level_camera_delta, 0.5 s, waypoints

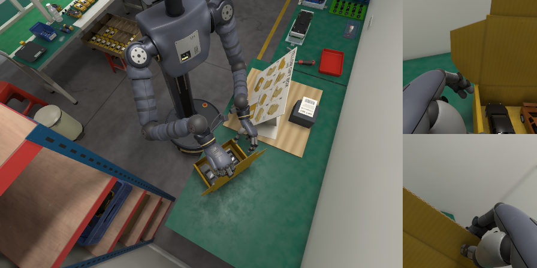R 60 739 170, 24 90 -36, 50 -43 -75, 0, tips 15 41 124, 23 55 125, 6 54 125, -10 40 63, -21 40 56. L 156 918 340, -32 74 -60, -76 18 62, 64, tips 16 -7 124, 24 -86 125, 6 -87 125, -10 -40 66, -22 -39 59. Base. Camera 1815, -5 91 41, 100 6 0

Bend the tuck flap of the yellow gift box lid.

R495501504491500493500t503526488i498487495m499488493r500501496l500500497 L499509500501500498506t488506499i500500500m500500500r500500500l501500499 B500500500
